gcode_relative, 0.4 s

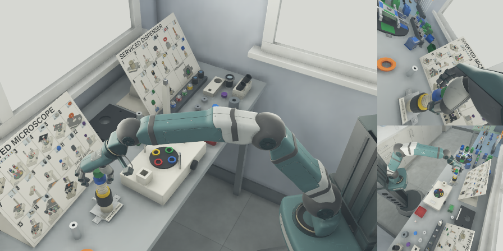R 725 -149 1014, 2 -10 -99, 99 -10 3, 50, tips 15 14 124, 24 79 125, 7 79 125. Base. Camera 586 627 1930, -13 -72 -68, -99 17 1

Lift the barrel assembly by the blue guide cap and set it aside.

G91 G1 X-2.6 Y-8.6 Z0.6 A4.6 B0.0 C-7.4 S21.2
M100 (thumb) 0.2 10.8 0.1
M100 (index) 0.0 -11.7 0.1
M100 (middle) 0.0 -11.7 0.1
